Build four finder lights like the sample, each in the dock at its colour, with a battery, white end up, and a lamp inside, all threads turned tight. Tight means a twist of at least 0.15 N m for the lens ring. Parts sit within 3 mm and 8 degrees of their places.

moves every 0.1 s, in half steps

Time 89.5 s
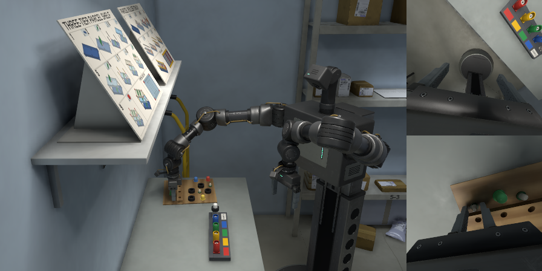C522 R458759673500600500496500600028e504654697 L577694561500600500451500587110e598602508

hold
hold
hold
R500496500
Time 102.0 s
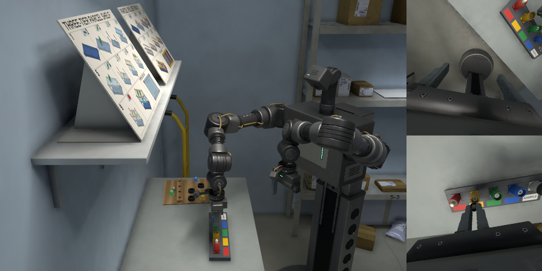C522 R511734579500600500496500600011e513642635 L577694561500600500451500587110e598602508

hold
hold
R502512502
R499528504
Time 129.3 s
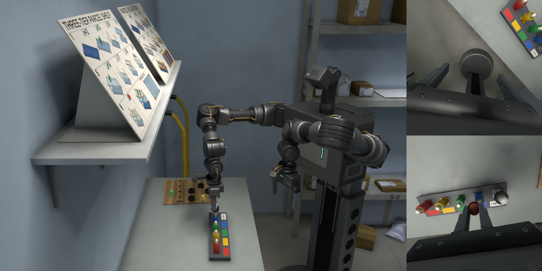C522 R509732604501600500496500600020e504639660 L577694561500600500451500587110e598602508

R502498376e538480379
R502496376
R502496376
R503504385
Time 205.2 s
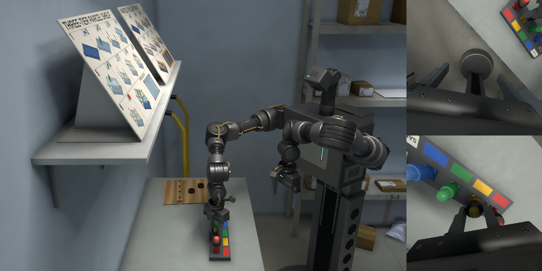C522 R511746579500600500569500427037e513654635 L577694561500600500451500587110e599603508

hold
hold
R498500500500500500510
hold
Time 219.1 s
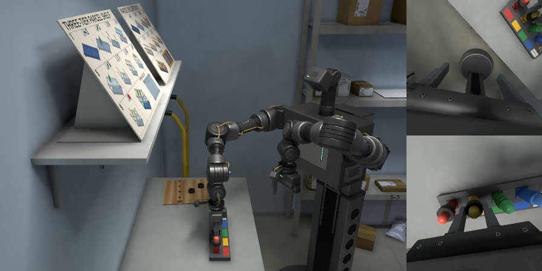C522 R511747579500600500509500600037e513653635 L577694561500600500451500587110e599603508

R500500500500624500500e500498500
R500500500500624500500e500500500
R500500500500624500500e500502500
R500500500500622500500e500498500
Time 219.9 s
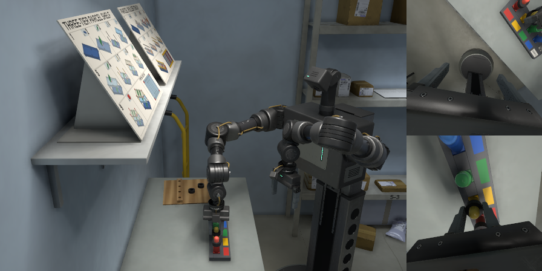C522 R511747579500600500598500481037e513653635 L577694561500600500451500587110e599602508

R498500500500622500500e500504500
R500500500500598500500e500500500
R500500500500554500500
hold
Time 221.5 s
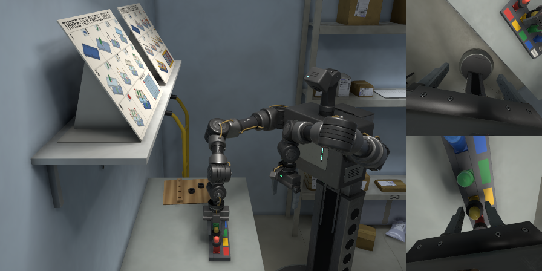C522 R510747579500600499600500507047e514648634 L577694561500600500451500587110e599603508

R500498500500376500500 Le498500500
R500500500500378500500
R502502500500378500500
R500496500500378500500e503490496
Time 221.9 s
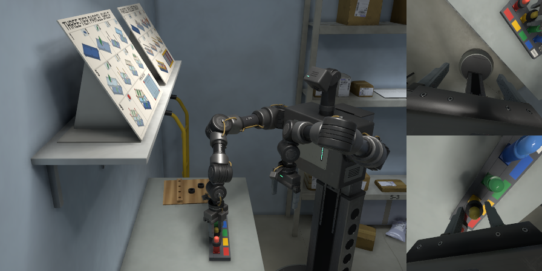C522 R510747579501600500570500572047e515642631 L577694561500600500451500587110e599603508

R500500500500378500500e503502496
R500500500500378500500e500506500
R500500500500376502500e500502500
R500502500500376500500
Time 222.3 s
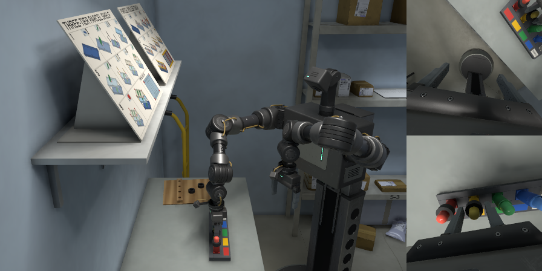C522 R511747579500600500494500600047e515643631 L577695561500600500451500587110e599603508

R500498500500376500500e500498500
R500498500500378500500e498498502
R500500502500380500500e497504504
R500500500500378500500e498500502
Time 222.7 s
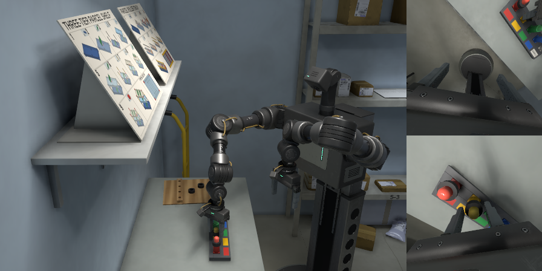C522 R510747579500600500422500563047e516642630 L577694561500600500451500587110e599602508

R500502500500376500500e498500502
R500498500500378500500e500498500
R500500500500378500500e498498502
R500500500500378500500e500498500
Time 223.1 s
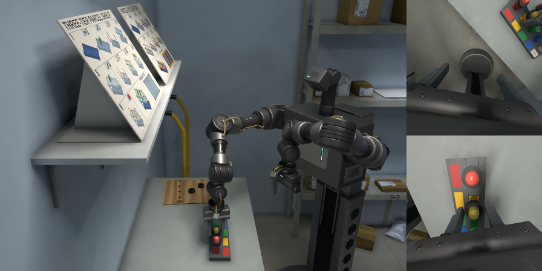C522 R511747579500600500401500484047e516642630 L577694561500600500451500587110e599603508

R500500500500378500500e500498500
R500500500500378500500e500500500
R500498500500402500500e497504504
R500498500500448500500
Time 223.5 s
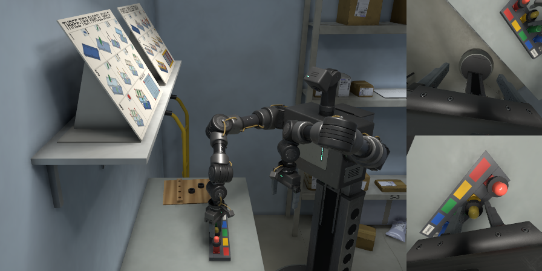C522 R510747579500600500445500416047e516642631 L577694561500600500451500587110e599603508

hold
hold
R500500500500500500500
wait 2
R502500500500500500484
hold
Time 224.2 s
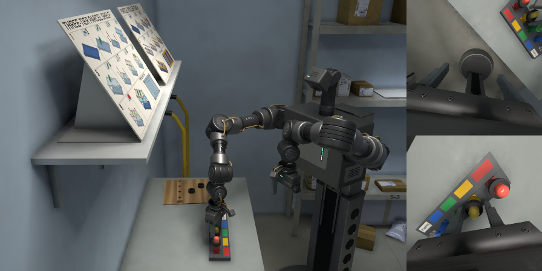C522 R511747579500600500448500415047e515643631 L577694561500600500451500587110e599603508

hold
R500500500
hold
hold
R500500500500508500500
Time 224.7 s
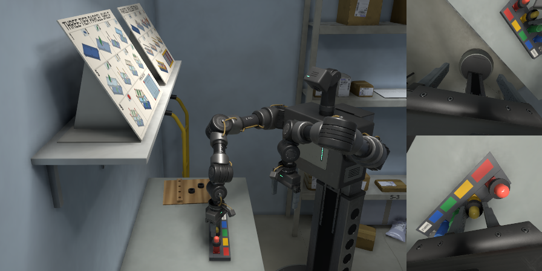C522 R511747579500600500448500415037e515643631 L577694561500600500451500587110e599603508

R500500500500546500500
R500500500500590500500
R500500500500616500500
R500500500500622500500
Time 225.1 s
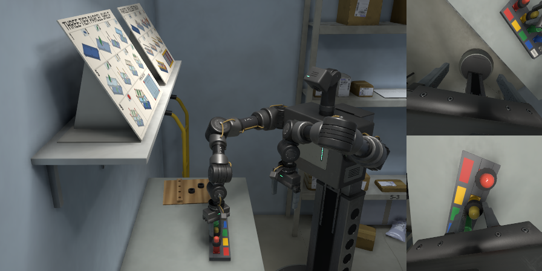C522 R511747579500600501409500459037e515646632 L577694561500600500451500587110e599603508

R500500500498622500500
R500500500498624500500
R500500500500622500500
R500500500500622500500e498516502
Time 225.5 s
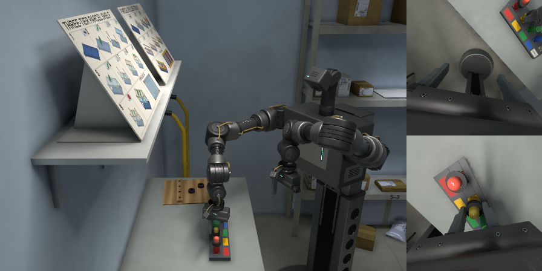C522 R511747579501600500408500540037e513653635 L577694561500600500451500587110e599603508

R500500500500624500500e498508500
R500500500500624502500e500498502
R500500500500622502500e500500502
R498500500500622500500e500500500
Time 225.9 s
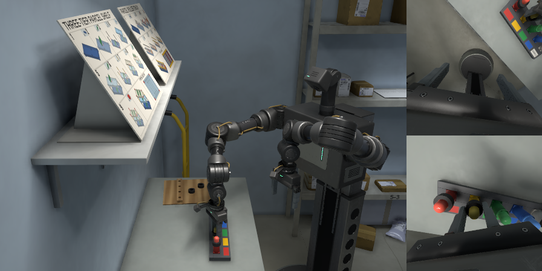C522 R511747579500600500458500591037e513653635 L577694561500600500451500587110e599603508

R498500500500622500500e500502500
R498500500500622500500e500502502
R500500500500622502500e499498496
R500500500500622500500e500498502
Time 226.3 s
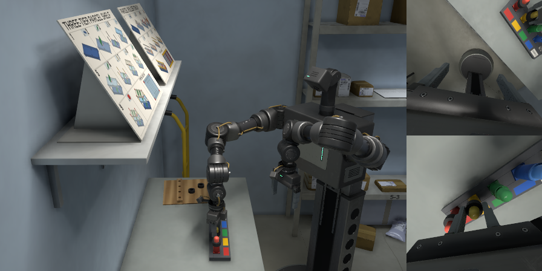C522 R511747579500600500549500587037e513654635 L577694561500600500451500587110e599603508

R500500500500624500500e499500496
R498500500500624500500e500498498
R498500502502622500500
R500500502500622500500e498500498
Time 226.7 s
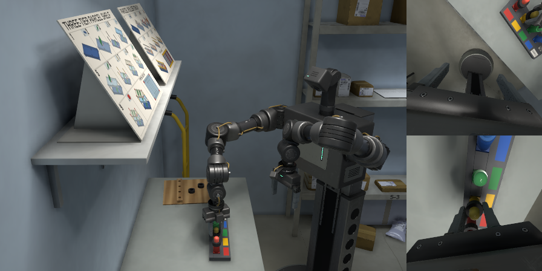C522 R511747579500600500597500524038e513654635 L577694561500600500451500587110e599602508

R500502500500626500500e500502500
R500500500500626502500e500500502
R498500498500624500500e501498496
R498500500500618500500
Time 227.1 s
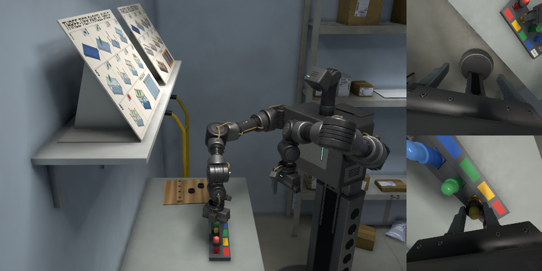C522 R511747579500600500583500444038e513654635 L577694561500600500451500587110e599603508

R500500500500580500504e500502500
hold
hold
hold
hold
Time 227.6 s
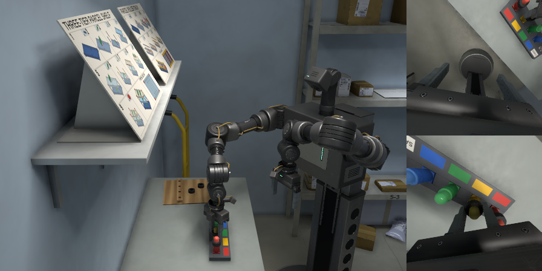C522 R511747579500600500567500426037e513654635 L577694561500600500451500587110e599603508

hold
R500500500500502500514
hold
hold
hold
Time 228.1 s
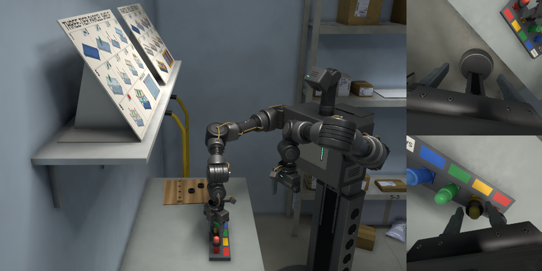C522 R511747579500600500567500426051e513654635 L577694561500600500451500587110e599603508

R500500500
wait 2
R500500500500454500500
R500500500500408500500
R500500500500380500500
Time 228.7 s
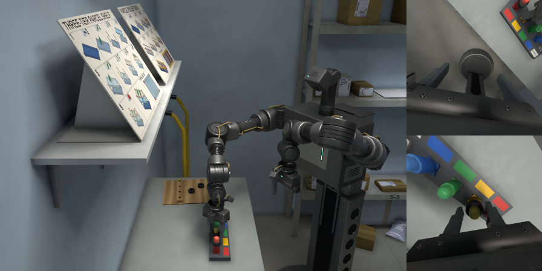C522 R510747579500600500585500448051e513653635 L577694561500600500451500587110e599603508

R500500500500378500500e504466487
R500498500500378500500
R500496502500386500500
R502484500500426500500
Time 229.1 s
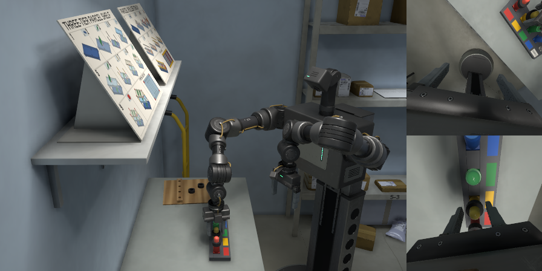C522 R510747579500600500597500526051e514646632 L577694561500600500451500587110e599603508

R500468500500466500500
R500446502500490500500
R498434510500494500500
R492440531500486500500
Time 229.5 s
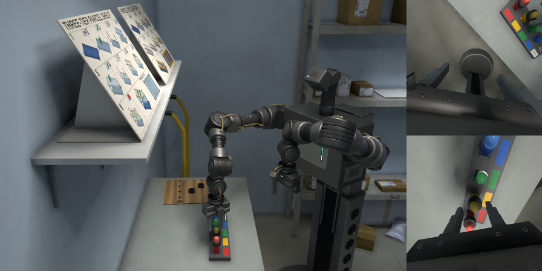C522 R510738580500600500591500542051e514639634 L577694561500600500451500587110e599603508

R485458558500474500500e480450553
R479476582500464500500e472460574
R477490593500460500500e470474584
R476500599500460500500e472484588
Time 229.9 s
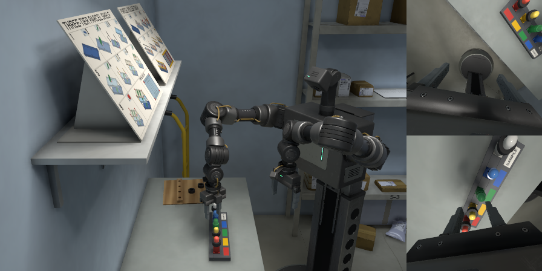C522 R507732594500600500580500560051e509631647 L577694561500600500451500587110e599603508

R476504599500458500500e479480584
R478506600500458498500e480490588
R476506599500458500500e481504594
R475506601502460500500e485508595
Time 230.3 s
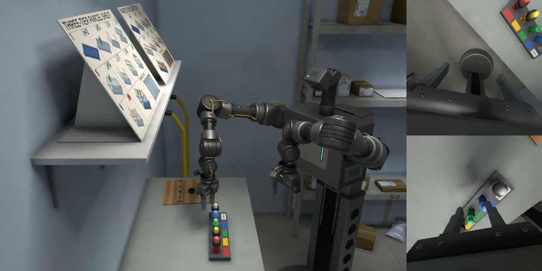C522 R502733613500600499560500580051e505629665 L577694561500600500451500587110e599602508

R476508599502460500500e489514596
R476506599500458500500e494516599
R476506599500458500500e498516597
R476508597500458500500e503524596
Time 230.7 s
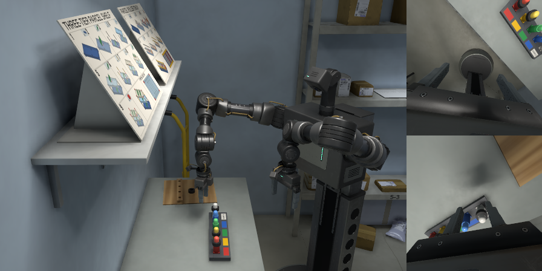C522 R497734633500600500535500594051e503632685 L577694561500600500451500587110e599603508

R476514597500458500500
R476522595500458500500e512530592
R476526595502458500500e515530584
R476528595502458500500
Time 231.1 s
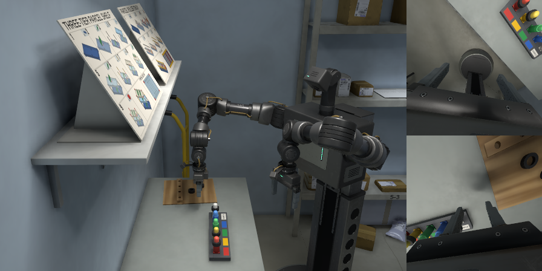C522 R492738652500600500507500600051e505638703 L577695561500600500451500587110e599603508

R477526593500458500500e522524579
R476528595500458500500e525528576
R476528595500458500500e527534572
R476530595500458500500e528532568 Le500500500
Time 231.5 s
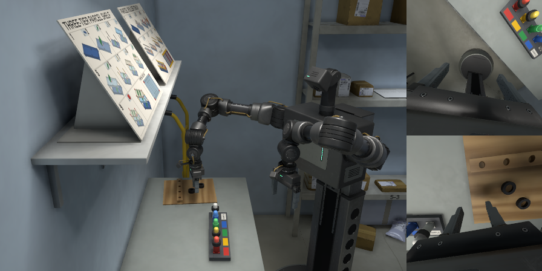C522 R488744670501600500479500598051e510643718 L577694561500600500451500587110e599603508

R477530591500458500500
R478534589500458500500
R479534582500462502500e527526544
R487534563500472502500e517526532
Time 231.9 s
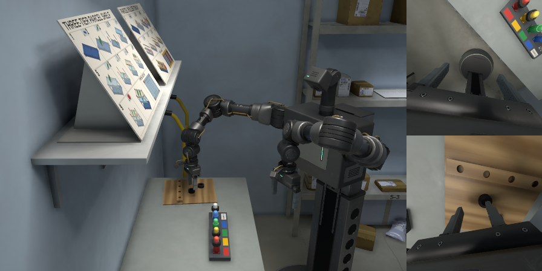C522 R484749686501600500455501589051e515648728 L577694561500600500451500587110e599603508

R491530539500482502500e507522516
R495518515
hold
R500498498502500500500
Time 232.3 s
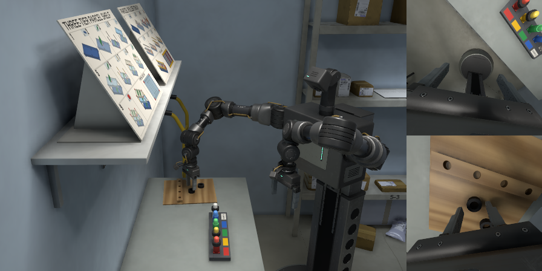C522 R482754693500600500446500584051e517651730 L577694561500600500451500587110e599603508

hold
hold
R500514500
R502526500
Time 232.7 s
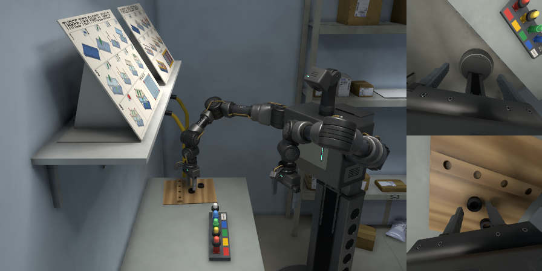C522 R482755693500600500446500584051e516651730 L577694561500600500451500587110e599603508

R502534500
R502530500
R500518500
hold
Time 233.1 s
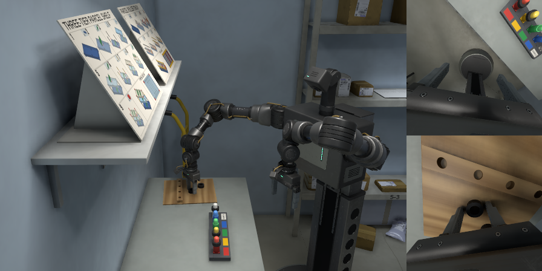C522 R482761693500600501446500584051e515654728 L577694561500600500451500587110e599603508

R500500500
hold
hold
R500500500500500500480
hold
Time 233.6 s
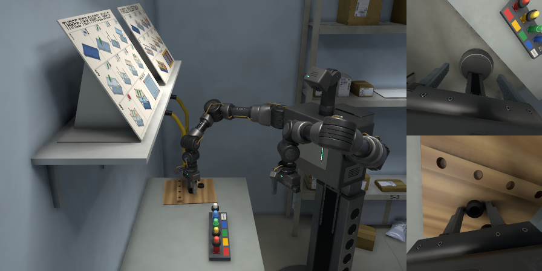C522 R482761693500600500446500584050e515654728 L577694561500600500451500587110e599603508

hold
hold
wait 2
R500490500
R500476500
